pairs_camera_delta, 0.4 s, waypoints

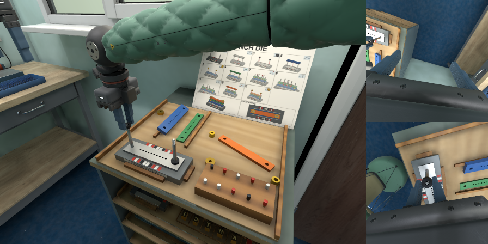R -165 2 534, 3 83 56, 45 -51 73, 23. L -428 -168 458, 3 83 56, -93 -18 32, 110. Base. Camera 431, -3 -83 -56

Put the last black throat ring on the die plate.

R: position x=+2 y=+40 z=+27 grip=-10 | L: position x=+0 y=+0 z=+0 | base forward=+0 left=+0 turn_left=+0.0
